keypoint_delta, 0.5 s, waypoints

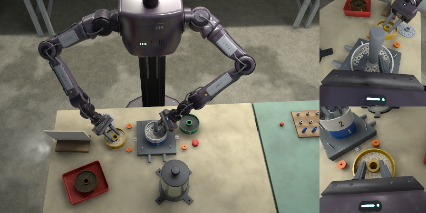R -243 1609 841, 66 64 -40, -52 0 -86, 37. L -25 1551 847, -72 64 -27, -35 0 94, 31. Base. Camera 1643, 0 84 54, 100 0 0

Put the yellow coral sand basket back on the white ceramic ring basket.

R500496499481500470519500534 L502498501493500516507500480 B500500500
